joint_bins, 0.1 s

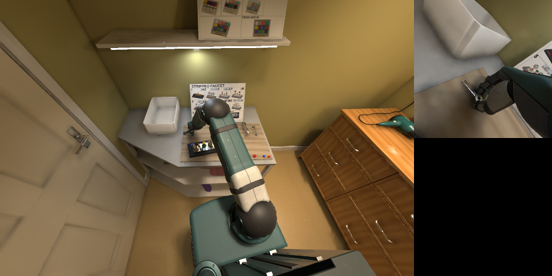R joints -10 59 87 -4 0, 705 125 24, 2 0 -100, 99 17 2, 15, tips 15 29 125, 24 60 126, 7 59 126. Torso joints 655. Base. Head -12 52. Camera 14 157 821, 61 -13 -78, -21 -98 0

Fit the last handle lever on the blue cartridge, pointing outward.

128 128 128 128 128 0 128 131 126 128 126 127 128 126 127 128 128 128 128 128 128
